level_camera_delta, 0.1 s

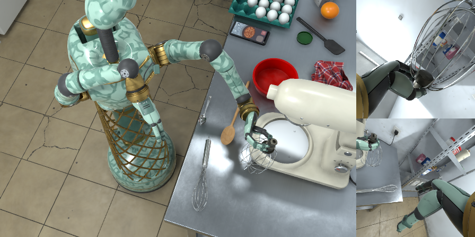R -105 1038 492, 0 100 0, 45 0 -89, 81, tips 13 -10 103, 18 89 104, 3 90 105. L 243 1143 471, 72 -14 -68, 68 28 67, 23, tips 14 -20 105, 20 -57 106, 5 -54 105. Camera 2273, -3 90 44, 100 3 0

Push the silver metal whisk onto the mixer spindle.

R500500500500500500500 L508499518502496477485t503471489i498518494m500510496
